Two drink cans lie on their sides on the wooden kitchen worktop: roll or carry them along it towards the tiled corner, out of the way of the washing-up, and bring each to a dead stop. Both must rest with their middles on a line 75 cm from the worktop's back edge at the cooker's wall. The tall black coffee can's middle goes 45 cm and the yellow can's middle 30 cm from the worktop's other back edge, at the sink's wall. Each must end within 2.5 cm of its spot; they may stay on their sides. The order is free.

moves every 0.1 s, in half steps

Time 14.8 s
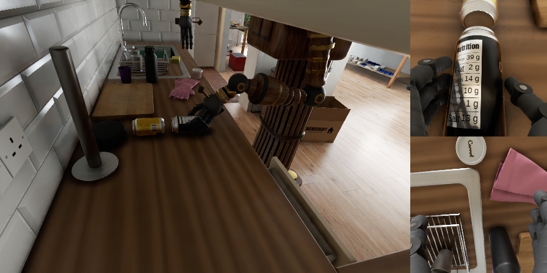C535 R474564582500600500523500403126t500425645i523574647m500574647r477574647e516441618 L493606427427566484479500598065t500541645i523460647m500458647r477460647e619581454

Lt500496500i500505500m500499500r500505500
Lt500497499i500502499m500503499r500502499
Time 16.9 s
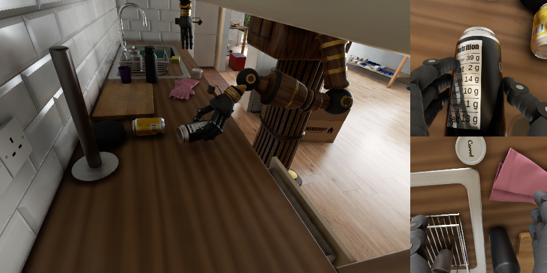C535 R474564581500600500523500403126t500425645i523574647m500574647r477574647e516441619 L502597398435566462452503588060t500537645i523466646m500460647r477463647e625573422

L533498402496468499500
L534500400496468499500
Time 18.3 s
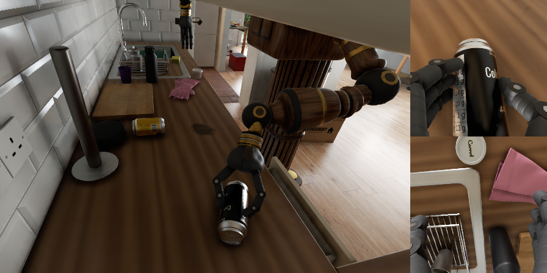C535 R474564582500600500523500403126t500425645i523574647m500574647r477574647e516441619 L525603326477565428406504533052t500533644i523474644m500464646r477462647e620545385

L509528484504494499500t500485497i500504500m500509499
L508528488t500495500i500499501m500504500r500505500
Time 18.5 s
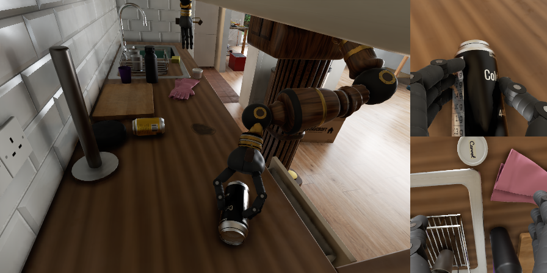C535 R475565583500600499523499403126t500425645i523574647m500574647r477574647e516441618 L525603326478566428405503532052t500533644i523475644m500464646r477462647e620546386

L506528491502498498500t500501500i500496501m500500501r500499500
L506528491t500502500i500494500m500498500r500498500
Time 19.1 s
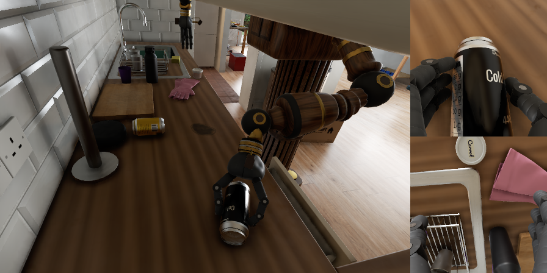C535 R474564582500600500523500403126t500425645i523574647m500574647r477574647e516441618 L526606324479566428405503531070t500544645i523461646m500456647r477454647e619547386

Lt500511500m500491500r500497500
Lt500505500i500495501m500499500
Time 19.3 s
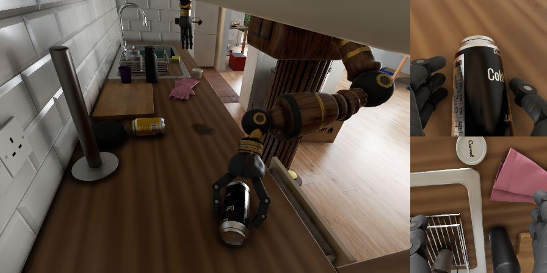C535 R474564582500600500523500403126t500425645i523574647m500574647r477574647e516441618 L526607324479566428405504531083t500550645i523451646m500450647r477452647e619548387

L500502500t500501500m500503500
Lt500498500i500502500
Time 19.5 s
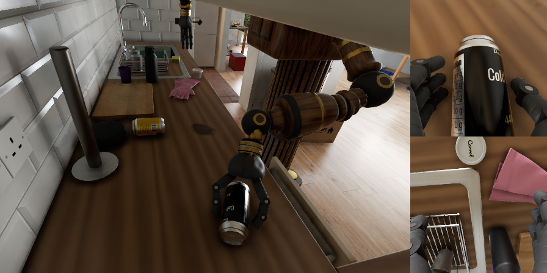C535 R474564581500600500523500403126t500425645i523574647m500574647r477574647e516441618 L526607324479566428405504531081t500550645i523451647m500452647r477453647e619548387

hold
hold
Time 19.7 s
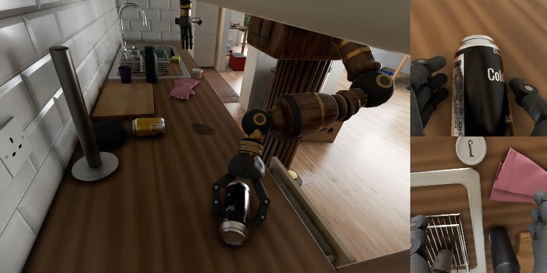C535 R474564582500600500523500403126t500425645i523574647m500574647r477574647e516441619 L526607324479566428405504531079t500549645i523453646m500453647r477453647e619548387

R500500500
Lt500497500i500504500m500504500r500504500
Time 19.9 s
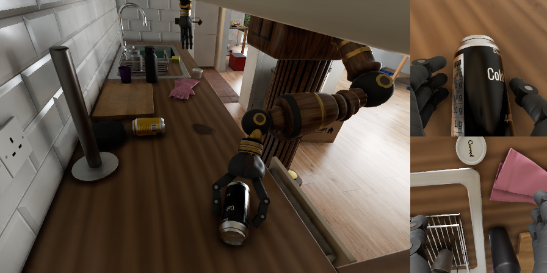C535 R474564582500600500523500403126t500425645i523574647m500574647r477574647e516441618 L526607325479566428405504531079t500549645i523453646m500453647r477453647e619548387

Lt500489500i500511500m500511500r500511500
hold
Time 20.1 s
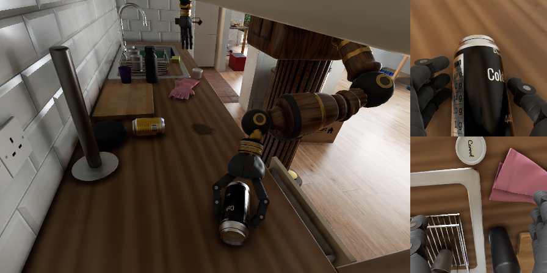C535 R474564582500600500523500403126t500425645i523574647m500574647r477574647e516441618 L526607324479566428405504531068t500544645i523459646m500459647r477459647e619548387

Li500505500m500505500r500505500
Lt500501500
Lt500493500i500503500m500504500r500503500
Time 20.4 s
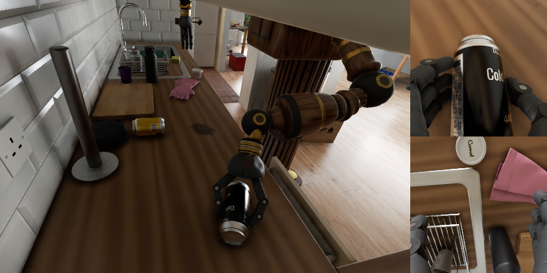C535 R474564582500600500523500403126t500425645i523574647m500574647r477574647e516441618 L526607325479566428405504531064t500542645i523462646m500460647r477462647e619548387

Lt500484498i500507499m500509499r500508499
Lt500477495i500511498m500513498r500511498
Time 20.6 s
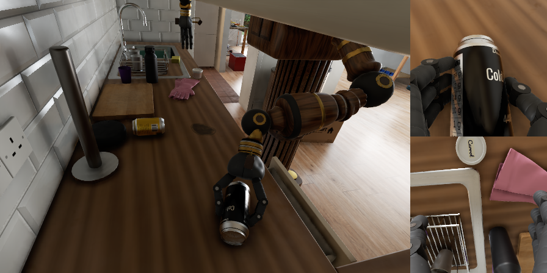C535 R474564582500600500523500403126t500425645i523574647m500574647r477574647e516441618 L526607325479566428405504531061t500540645i523464646m500461647r477465647e619548387

L500498498m500513498
L496492491t500477495i500513499m500517498r500511498
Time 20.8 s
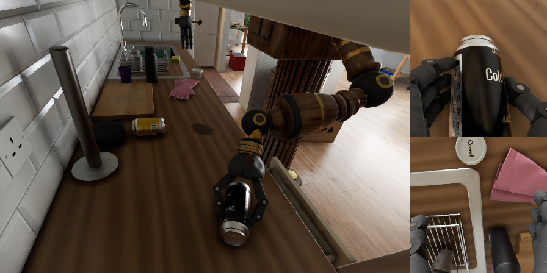C535 R474564582500600500523500403126t500425645i523574647m500574647r477574647e516441618 L526607324479566428405504531060t500538645i523464646m500461647r477465646e619548387

L492488481
L494494481
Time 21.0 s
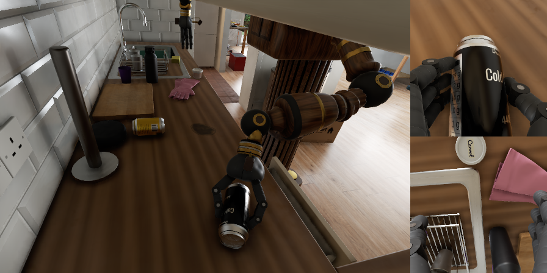C535 R474564581500600500523500403126t500425645i523574647m500574647r477574647e516441618 L525606322479566428405504531060t500539645i523464647m500461647r477465646e618547386

L502504487t500483497i500509499m500513498r500508499
Lt500494499i500503499m500504499r500503499
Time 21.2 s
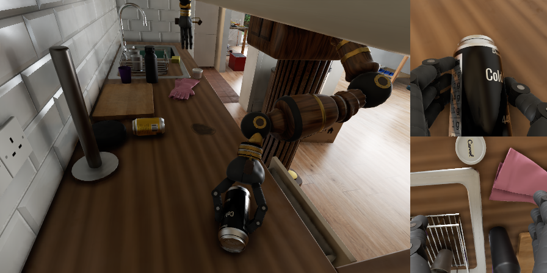C535 R474564581500600500523500403126t500425645i523574647m500574647r477574647e516441618 L525607320479566428405504531060t500539645i523464647m500461647r477465647e618548386

Lt500501500i500499500m500499500r500499500
Lt500502500i500498500m500498500r500497500
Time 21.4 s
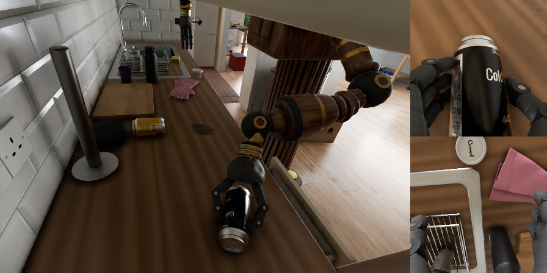C535 R474564582500600500523500403126t500425645i523574647m500574647r477574647e516441618 L525607321479566428405504531062t500540645i523464646m500460647r477465646e618548386

Lt500503500i500496500m500497500r500496500
Lt500503500i500495500m500496500r500495500
Lt500509500i500491500m500492500r500490500
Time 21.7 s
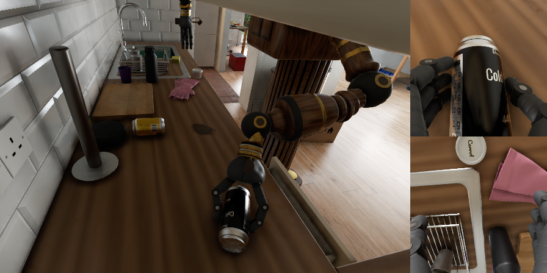C535 R474564582500600500523500403126t500425645i523574647m500574647r477574647e516441618 L525607321479566428405504531067t500542645i523461646m500458647r477462647e618548386

Lt500507500m500495500
Lt500505500
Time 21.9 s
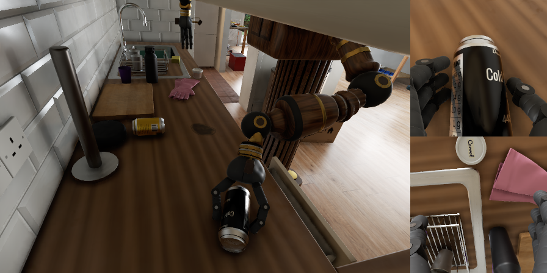C535 R474564582500600500523500403126t500425645i523574647m500574647r477574647e516441618 L525607321479566428405504531074t500545645i523457647m500454647r477457647e618548386

hold
hold
Li500499500
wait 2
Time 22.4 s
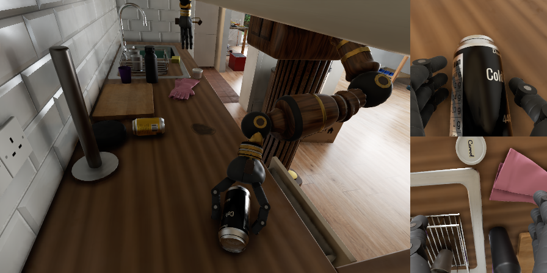C535 R474564582500600500523500403126t500425645i523574647m500574647r477574647e516441618 L525607321479566428405504531078t500548645i523453647m500453647r477453647e618548386

L504484509500500498500t500507500i500493500m500494500r500493500
L506464521499502494500
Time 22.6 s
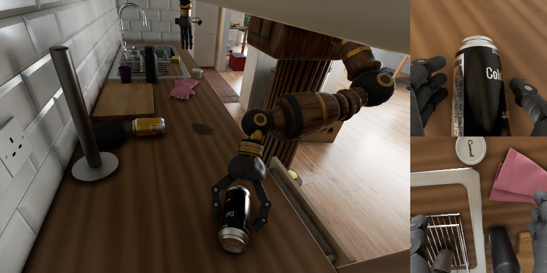C535 R474564582500600500523500403126t500425645i523574647m500574647r477574647e516441618 L526604322480566428405505531083t500551645i523451647m500451647r477450647e618547386

L505442538496506491500
L502430553494510489500
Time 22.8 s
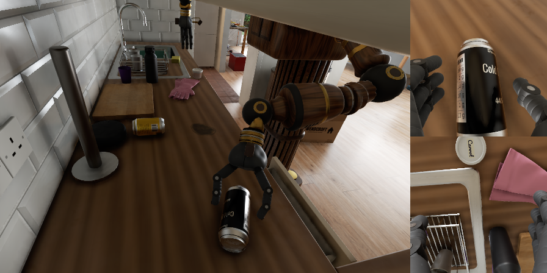C535 R474564581500600500523500403126t500425645i523574647m500574647r477574647e516441618 L526597327480566427406509534089t500554645i523447647m500448647r477447647e620542383

L486436568494516489500
L468450577497520493500
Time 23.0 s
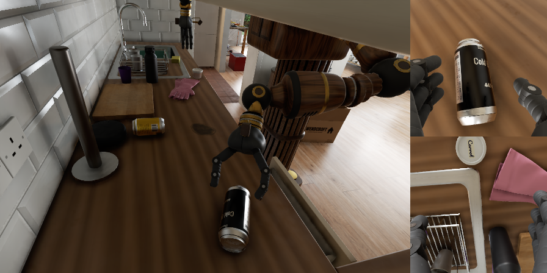C535 R474564582500600500523500403126t500425645i523574647m500574647r477574647e516441618 L524591335478565427409513540090t500554645i523447647m500447647r477447647e621537380

L450470581500524498500
L440488580502526502500
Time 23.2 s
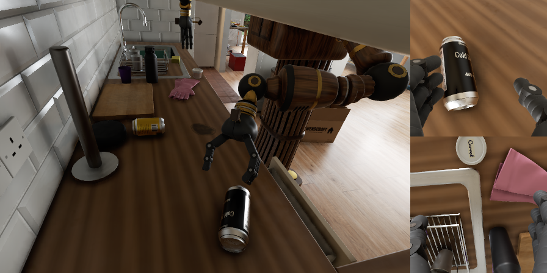C535 R474564582500600500523500403126t500425645i523574647m500574647r477574647e516441618 L518588344471565430414514548090t500555645i523447647m500447647r477447647e621540382

L435498579503526504500
L433498578503526506500
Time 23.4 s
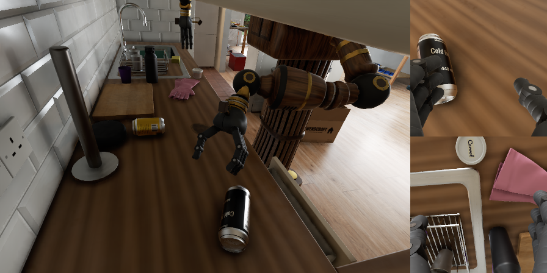C535 R474564582500600500523500403126t500425645i523574647m500574647r477574647e516441618 L511588353463566434419512557090t500555645i523447647m500447647r477447647e618549388

L431498578501526508500
L433498578501526506500
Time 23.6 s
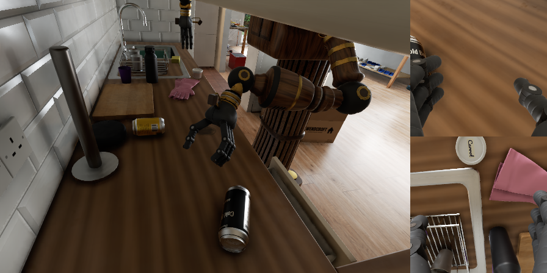C535 R474564582500600500523500403126t500425645i523574647m500574647r477574647e516441618 L505588359457565437423510563090t500555645i523447647m500447647r477447647e615558395

L433498580503526506500
L433498580503526506500
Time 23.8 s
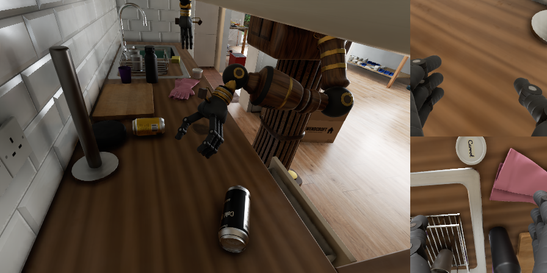C535 R474564582500600500523500403126t500425645i523574647m500574647r477574647e516441618 L495588370449565444431508572090t500555645i523447647m500447647r477447647e610566403

L435498577503526504500
L433498578503524504500
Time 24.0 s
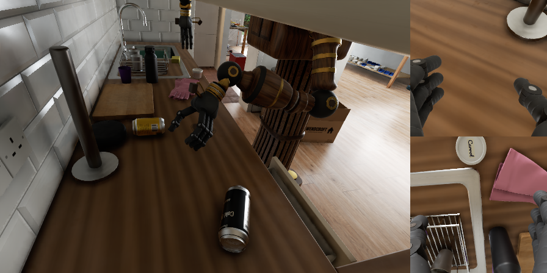C535 R474564582500600500523500403126t500425645i523574647m500574647r477574647e516441618 L488587379443565449438506578090t500555645i523447647m500447647r477447647e605572411

L433498578503524506500
L433498578503526506500
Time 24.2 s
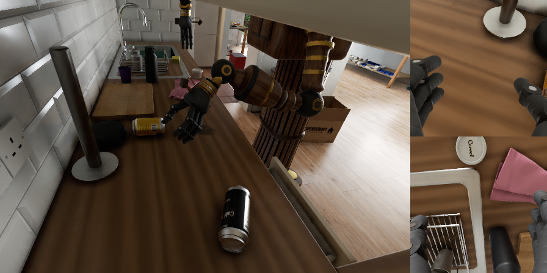C535 R474564582500600500523500403126t500425645i523574647m500574647r477574647e516441618 L480587388437564456445504584090t500555645i523447647m500447647r477447647e599576420

L433498576503526504500
L435498577503524504500
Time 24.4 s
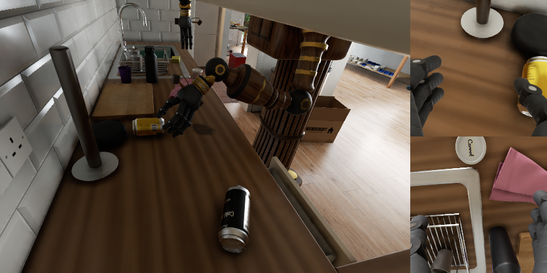C535 R474565581500600500523500403126t500425645i523574647m500574647r477574647e516441618 L472587396433563462453503588090t500555645i523447647m500447647r477447647e593579428

L437498579503524504500
L435504577503524504500
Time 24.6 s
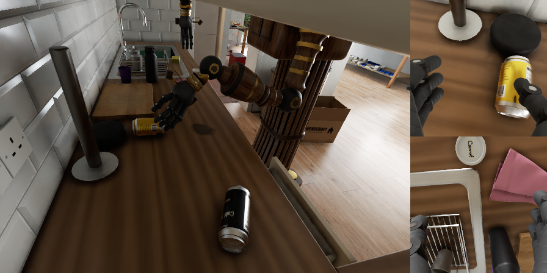C535 R474564582500600500523500403126t500425645i523574647m500574647r477574647e516441618 L465587405429563469462502592090t500555645i523447647m500447647r477447647e587581437

L438510573503522504500
L449512564503520504500
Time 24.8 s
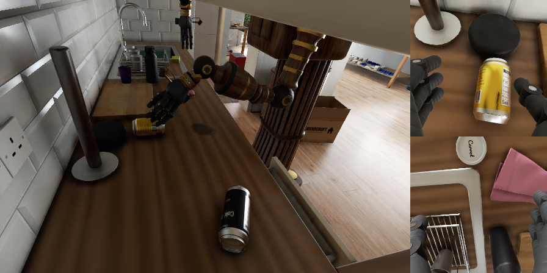C535 R474565582500600500523500403126t500425645i523574647m500574647r477574647e516441619 L458589413426562475469501595090t500555645i523447647m500447647r477447647e582581444

L468510545502514502500
L484506525500508502500
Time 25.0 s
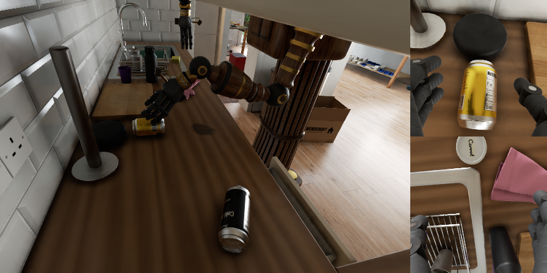C535 R474565582500600500523500403126t500425645i523574647m500574647r477574647e516441619 L455590417425562479473500596090t500555645i523447647m500447647r477447647e579581448

L496502511500504502500
L502500502
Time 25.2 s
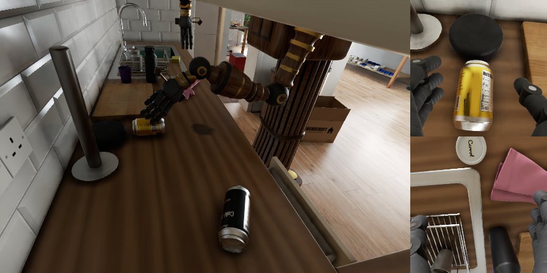C535 R474564582500600500523500403126t500425645i523574647m500574647r477574647e516441618 L455590418424562480475500597090t500555645i523447647m500447647r477447647e578581449

hold
hold
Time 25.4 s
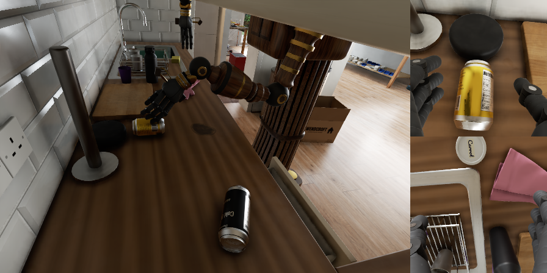C535 R474564582500600500523500403126t500425645i523574647m500574647r477574647e516441618 L455590418424562480475500597090t500555645i523447647m500447647r477447647e579581448

L499522494t500494500i500504500m500503500r500504500
L498546490498502498500t500493500i500505500m500504500r500505500
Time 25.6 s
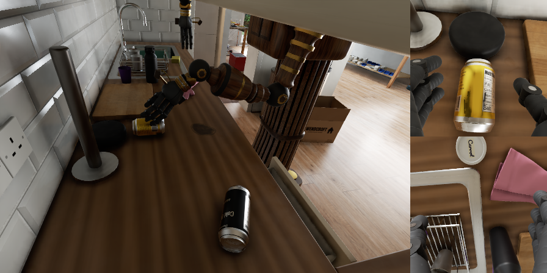C535 R474565582500600500523500403126t500425645i523574647m500574647r477574647e516441618 L455593417424562480475500597087t500553645i523448647m500448647r477448647e579581448

L497560494498504498500t500494500i500505500m500504500r500505500
L496562501t500497500i500505500m500504500r500505500
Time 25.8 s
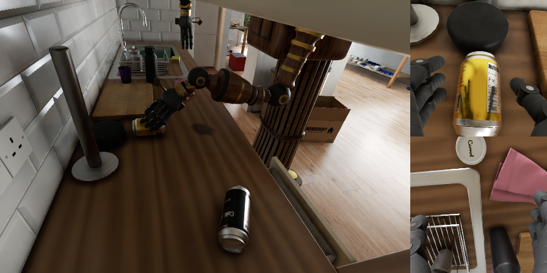C535 R474564582500600500523500403126t500425645i523574647m500574647r477574647e516441618 L454600417424562481476501597081t500549645i523451647m500451647r477451647e580581447

L496550503502500502500i500505500m500504500r500505500
L498532502502500502500m500504500
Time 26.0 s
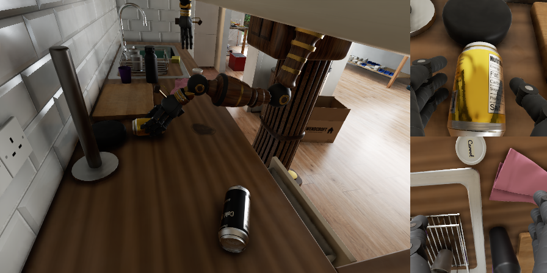C535 R474564582500600500523500403126t500425645i523574647m500574647r477574647e516441618 L454605417424562481476500597079t500549645i523454647m500453647r477454646e581581448

L500514500t500498500m500504500r500503500
Lt500497500
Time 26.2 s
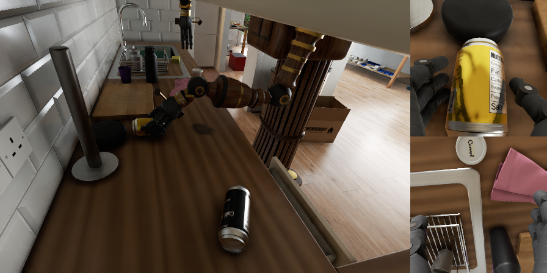C535 R474565582500600500523500403126t500425645i523574647m500574647r477574647e516441618 L454606417424562481476500597077t500549645i523455647m500455647r477455647e581581448

L500498500t500498500i500502500m500501500r500502500
Lt500492500i500506500m500504500r500505500
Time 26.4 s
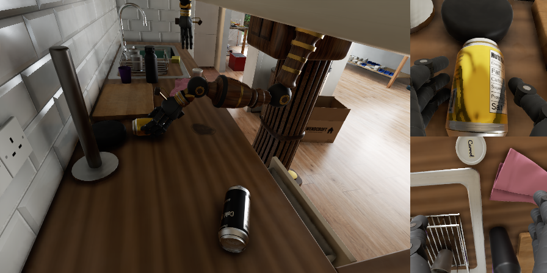C535 R474564582500600500523500403126t500425645i523574647m500574647r477574647e516441618 L454606417424562481476500597074t500547645i523456647m500456647r477456646e581581448

Lt500494500i500505500m500505500r500505500
Li500505500r500505500
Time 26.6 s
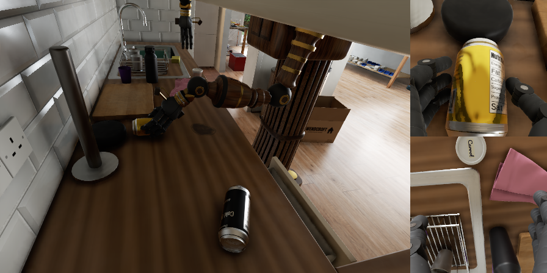C535 R474564582500600500523500403126t500425645i523574647m500574647r477574647e516441618 L454606417424562481476500597067t500543645i523460647m500459647r477460647e581581448

Lt500495500i500505500m500505500r500505500
Lt500495500m500505500
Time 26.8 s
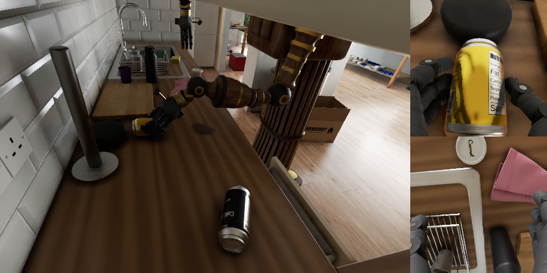C535 R474565582500600500523500403126t500425645i523574647m500574647r477574647e516441619 L453607418424562482476500597064t500541645i523462647m500460647r477462647e581581448

R502498500 Lt500493500m500504500r500503500
R502498500 L502498500t500485498i500506499m500508499r500506499
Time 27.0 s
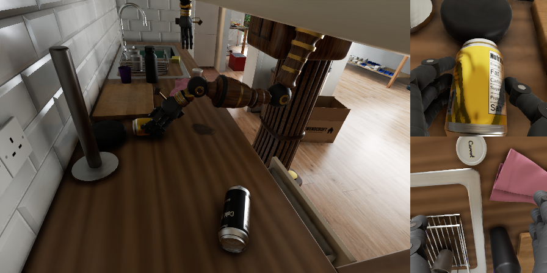C535 R474564582500600500523500403126t500425645i523574647m500574647r477574647e516441618 L454606418424562481476500597062t500540645i523464647m500461647r477463647e581581448

R500500498 Lt500478495i500509498m500512498r500510498
L500496498
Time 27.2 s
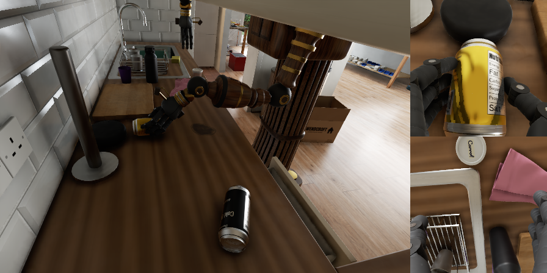C535 R474565582500600500523500403126t500425645i523574647m500574647r477574647e516440618 L454606418424562481476500597060t500538645i523467646m500460647r477463646e581581448

L503478493t500477495i500510499m500516498r500514498
L504460491t500478495m500517497
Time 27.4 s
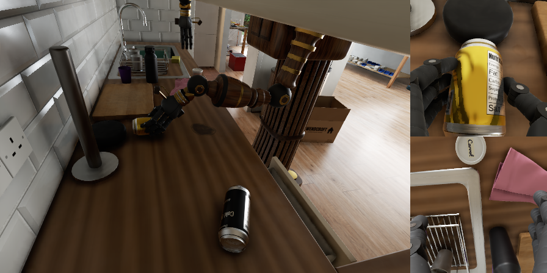C535 R474565581500600500523500403126t500425645i523574647m500574647r477574647e516440618 L454604416424562481476500597060t500538645i523467646m500460647r477463646e581581447

R502498502 L505454493
R502498502 L505460495
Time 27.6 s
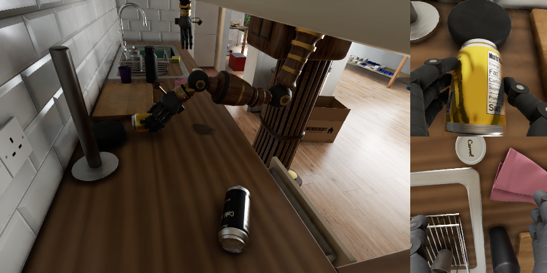C535 R474564581500600500523500403126t500425645i523574647m500574647r477574647e516441618 L454599416424562481476500597060t500538645i523467646m500461647r477463646e581581446

L502476500
hold
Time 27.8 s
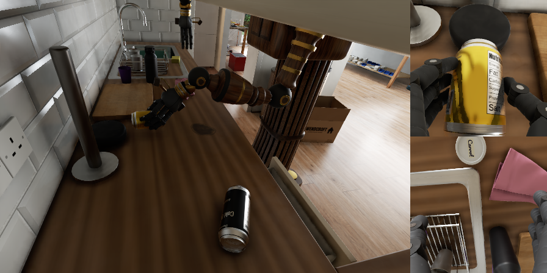C535 R474564581500600500523500403126t500425645i523574647m500574647r477574647e516441618 L454597416424562481476500597060t500538645i523467646m500461647r477463646e580581445

L500498500
hold
